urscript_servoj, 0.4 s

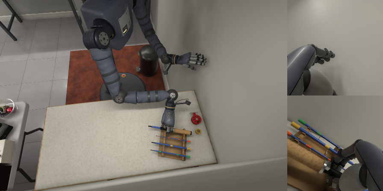R joints 28 26 -33 81 -25 -101 95, 568 -407 58, 11 -38 -92, 18 -90 39, 10, tips 15 34 124, 23 58 125, 6 59 125, -10 42 56, -22 41 51. L joints 19 5 -48 93 -95 -43 82, 610 -16 247, 98 7 -20, -21 26 -94, 96, tips 15 12 123, 21 -106 124, 4 -106 125, -13 -107 122, -28 -104 102. Torso joints 750. Base. Camera 495 -699 1032, -15 42 -90, 93 36 2
servoj([0.4835, 0.4534, -0.5681, 1.4173, -0.4323, -1.7688, 1.6556]) # right
rq_move(228) # right
set_thumb([0.015, 0.034, 0.124]) # right
set_index([0.023, 0.058, 0.125]) # right
set_middle([0.006, 0.059, 0.125]) # right
set_ring([-0.010, 0.042, 0.056]) # right
set_little([-0.022, 0.041, 0.051]) # right
servoj([0.3397, 0.0933, -0.8376, 1.6224, -1.6531, -0.7453, 1.4303]) # left
rq_move(0) # left
set_thumb([0.015, 0.012, 0.123]) # left
set_index([0.021, -0.106, 0.124]) # left
set_middle([0.004, -0.106, 0.125]) # left
set_ring([-0.013, -0.107, 0.122]) # left
set_little([-0.028, -0.104, 0.102]) # left
set_torso([0.750])
set_base([0.000, 0.000, 0.0000])

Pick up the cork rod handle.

servoj([0.5291, 0.5006, -0.5580, 1.5544, -0.3715, -1.8661, 1.5388]) # right
rq_move(255) # right
set_thumb([0.018, 0.053, 0.117]) # right
set_index([0.022, 0.048, 0.121]) # right
set_middle([0.006, 0.050, 0.120]) # right
set_ring([-0.010, 0.043, 0.056]) # right
set_little([-0.021, 0.041, 0.051]) # right
servoj([0.3395, 0.0934, -0.8374, 1.6236, -1.6526, -0.7451, 1.4293]) # left
set_base([0.000, 0.000, 0.0001])
